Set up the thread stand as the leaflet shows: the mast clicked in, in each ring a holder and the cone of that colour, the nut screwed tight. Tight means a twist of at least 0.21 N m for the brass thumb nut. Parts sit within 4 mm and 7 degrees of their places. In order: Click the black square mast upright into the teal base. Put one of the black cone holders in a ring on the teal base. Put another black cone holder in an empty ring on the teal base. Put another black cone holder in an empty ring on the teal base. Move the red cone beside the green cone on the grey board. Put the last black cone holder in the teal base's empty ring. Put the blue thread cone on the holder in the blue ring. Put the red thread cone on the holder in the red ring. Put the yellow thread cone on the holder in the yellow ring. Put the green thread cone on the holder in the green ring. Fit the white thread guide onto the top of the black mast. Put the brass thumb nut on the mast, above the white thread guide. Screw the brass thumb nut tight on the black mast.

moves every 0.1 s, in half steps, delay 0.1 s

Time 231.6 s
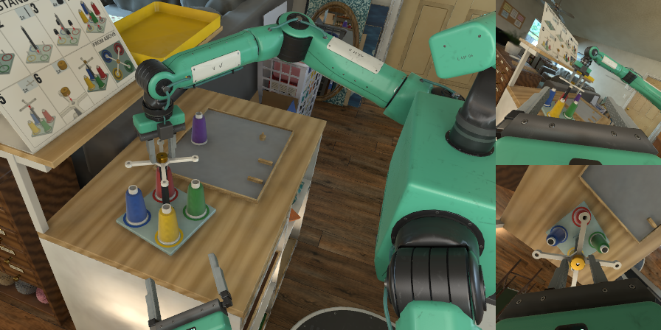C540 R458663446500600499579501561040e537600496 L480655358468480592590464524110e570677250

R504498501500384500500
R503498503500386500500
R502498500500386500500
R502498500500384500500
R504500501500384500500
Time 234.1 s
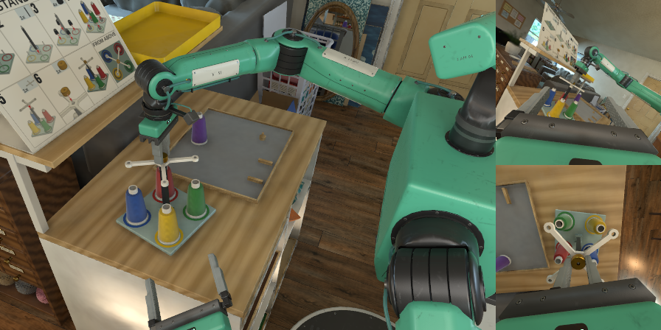C540 R458663446499600500462500408027e536611499 L480655358468480592590464524110e570677250

R502498502498616500500
R502498502498616500500
R504498501500616500500
R503498503500616500500
R503498503500616500500e501488496
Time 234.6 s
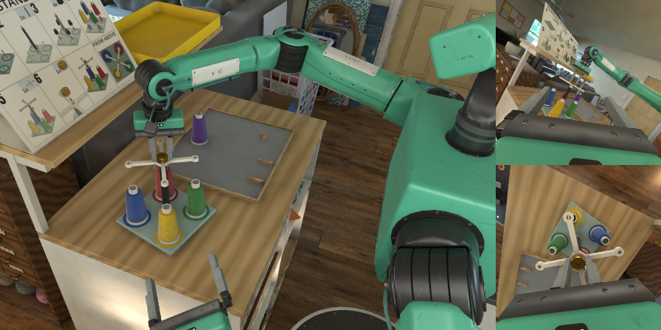C540 R458663446500600500400500491027e536609498 L480655358468480592590464524110e570677250

R503498503500618500500
R504498501500618500500
R502498502500618500500
R502498502500618500500
R503498503500616500500
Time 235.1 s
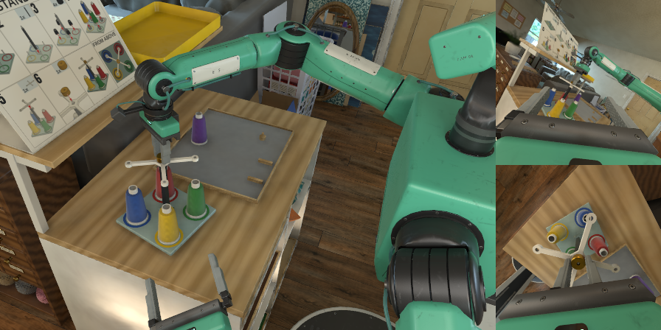C540 R458663446500600500447500585027e536606498 L480655358468480592590464524110e570677250

R503498503500616500500e501484494
R503498503500616500500
R503498503500616500500
R502498502500618500500
R502498502498616500500
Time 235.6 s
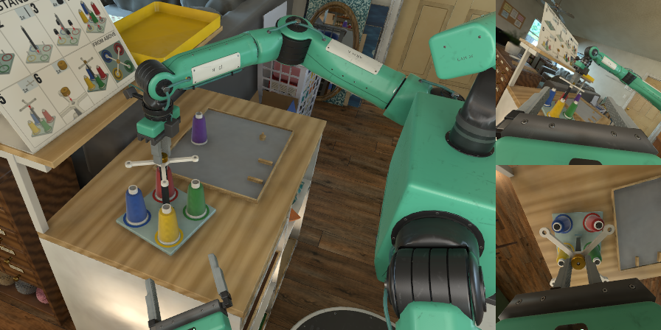C540 R458663446500600500551500586027e537602497 L480655358468480592590464524110e570677250

R503498503500618500500
R503498503500616500500
R503498503500616500500
R502498502500608500500e501480488
R503498503500568500500
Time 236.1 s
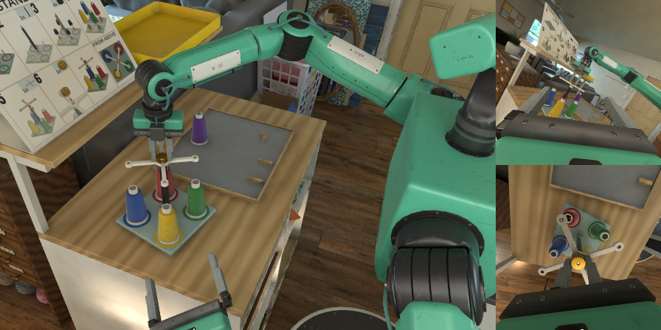C540 R458663446500600499600500494027e537599496 L480655358468480592590464524110e570677250

R504496499500524500500
R502496498
hold
R502496500500508502500
R502496500500544502500
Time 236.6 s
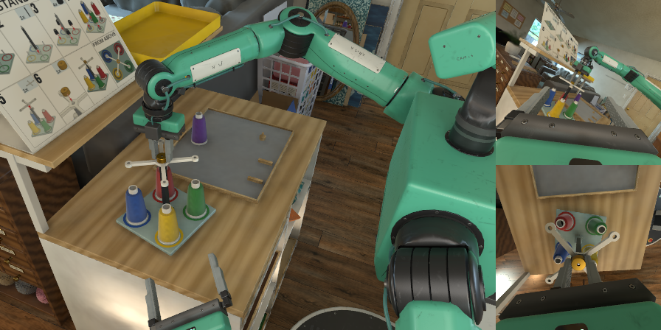C540 R458663446500600500597500474026e538596495 L480655358468480592590464524110e570677250

R502496500500576500500
R502496500500558500500
hold
R503498503500506502500
hold
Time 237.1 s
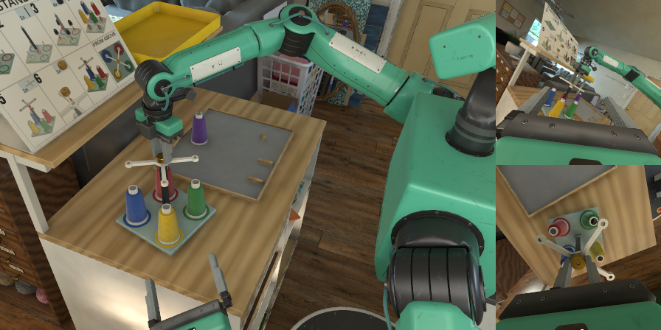C540 R458663446500600500580500440027e538595494 L480655358468480592590464524110e570677250

hold
R502498502500502500513
hold
R504498501
hold
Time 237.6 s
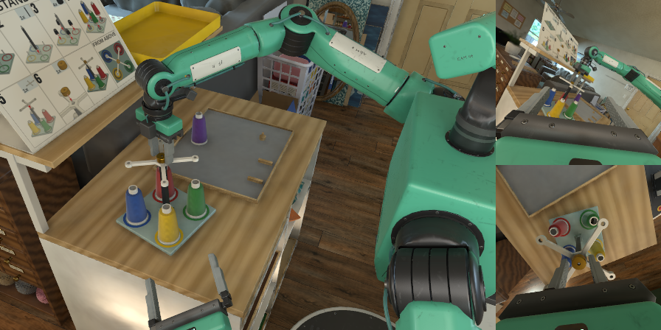C540 R458663446499600499580500439040e538595494 L480655358468480592590464524110e570677250

hold
hold
R502484500
R504470501500498502500
R514462503503490507500
R526460504508480512500
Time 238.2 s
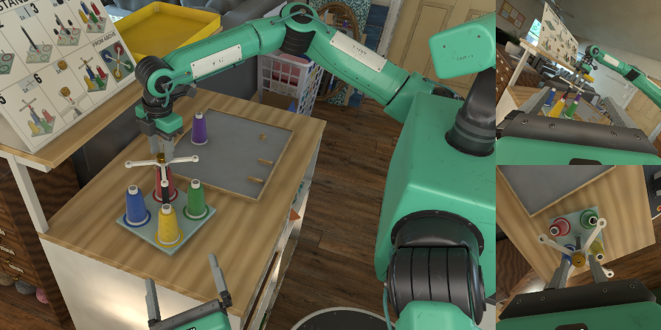C540 R458660446499600499580501440040e538593494 L480655358468480592590464524110e570677250

R540468505510468519500
R552478506515456526500
R560486507516450530500
R560488505516450530500
R561490503516448530500
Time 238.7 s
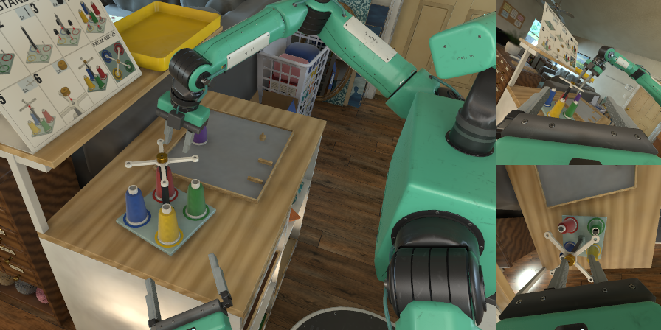C540 R469653447477597507593524470040e550583505 L480655358468480592590464524110e570677250

R561492502516448530500
R561492502516450530500
R557490501516452530500
R549492501513458525500e545496537
R541494501510468519500
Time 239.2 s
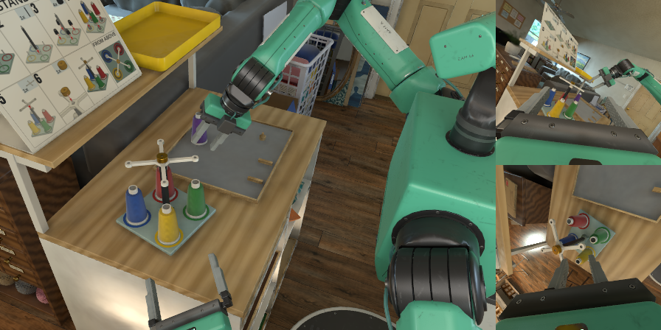C540 R485651447447585503583551520040e565578519 L480655358468480592590464524110e570677250

R529498500508478512500
R516498500505488507500
hold
R504498501500498500500
hold
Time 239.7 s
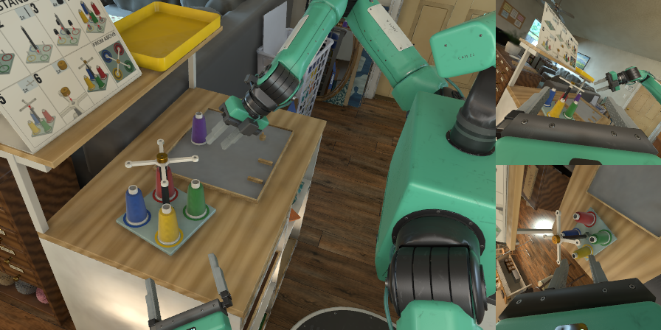C540 R491650447438578498572558538040e571578524 L480655358468480592590464524110e570677250

hold
hold
hold
hold
hold
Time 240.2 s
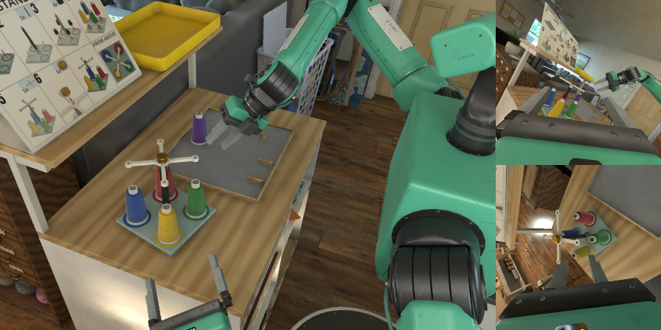C540 R491650447438579497572558538040e572578524 L480655358468480592590464524110e570677250

hold
hold
hold
hold
hold
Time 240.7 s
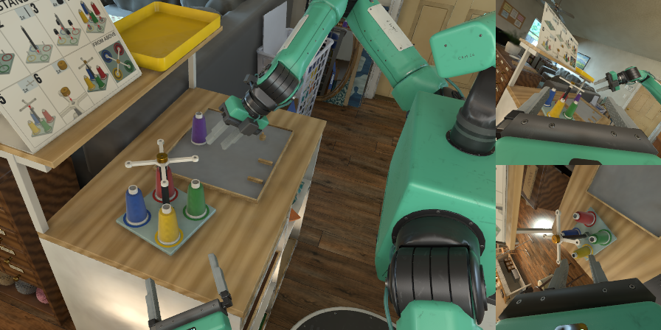C540 R491650447438579497572558538040e571578524 L480655358468480592590464524110e570677250

done
